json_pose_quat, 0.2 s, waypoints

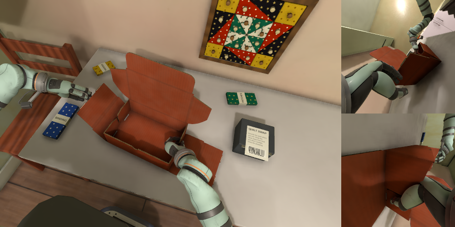R 478 -119 29, 78 -9 -61, 3 99 -10, 0, tips 13 30 104, 18 40 105, 4 40 104. L 460 242 103, 33 -47 -82, -19 82 -55, 22, tips 13 -22 104, 18 -57 105, 3 -56 105. Base. Camera 189 -165 659, 52 16 -84, 39 -92 6
{"right": {"position": [0.478, -0.119, 0.029], "rotation": [0.436, -0.011, 0.899, -0.053], "gripper": 0.000, "thumb": [0.013, 0.030, 0.104], "index": [0.018, 0.040, 0.105], "middle": [0.004, 0.040, 0.104]}, "left": {"position": [0.460, 0.242, 0.103], "rotation": [0.134, -0.140, 0.943, -0.269], "gripper": 0.022, "thumb": [0.013, -0.022, 0.104], "index": [0.018, -0.057, 0.105], "middle": [0.003, -0.056, 0.105]}, "base": [0.000, 0.000, 0.000]}

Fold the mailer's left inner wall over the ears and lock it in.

{"right": {"position": [0.479, -0.119, 0.027], "rotation": [0.442, -0.011, 0.895, -0.054], "thumb": [0.017, 0.058, 0.089], "index": [0.015, 0.022, 0.096], "middle": [0.004, 0.036, 0.102]}, "left": {"rotation": [0.133, -0.140, 0.944, -0.267], "gripper": 0.023, "middle": [0.003, -0.057, 0.105]}}
